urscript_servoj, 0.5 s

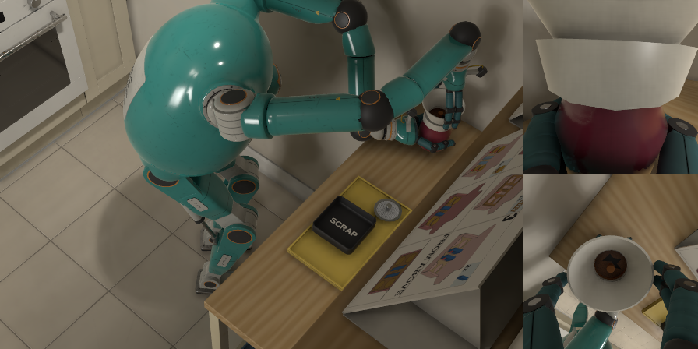R joints 126 43 -78 61 -78 99 -52, 613 -92 147, 0 0 -100, 16 -99 0, 119, tips 0 -68 145, 12 68 147, -12 68 147. L joints 136 1 -135 82 -146 82 58, 647 -91 38, 100 3 -5, 3 -100 -1, 50, tips 0 38 144, 12 -29 145, -12 -29 145. Torso joints 393. Base. Camera 153 -1380 1516, 0 61 -80, 100 3 2
servoj([2.2047, 0.7441, -1.3590, 1.0625, -1.3529, 1.7284, -0.9090]) # right
rq_move(14) # right
set_thumb([0.000, -0.068, 0.145]) # right
set_index([0.012, 0.068, 0.147]) # right
set_middle([-0.012, 0.068, 0.147]) # right
servoj([2.3670, 0.0248, -2.3538, 1.4398, -2.5400, 1.4373, 1.0070]) # left
rq_move(153) # left
set_thumb([0.000, 0.038, 0.144]) # left
set_index([0.012, -0.029, 0.145]) # left
set_middle([-0.012, -0.029, 0.145]) # left
set_torso([0.393])
set_base([0.000, 0.000, 0.0000])

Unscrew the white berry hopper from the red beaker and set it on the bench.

servoj([2.2562, 0.7505, -1.4498, 1.0589, -1.2839, 1.6928, 0.1694]) # right
servoj([2.3578, 0.0004, -2.3177, 1.3741, -2.4469, 1.4814, 0.9495]) # left
rq_move(182) # left
set_thumb([0.000, 0.016, 0.140]) # left
set_index([0.012, -0.015, 0.142]) # left
set_middle([-0.012, -0.013, 0.141]) # left
set_torso([0.391])
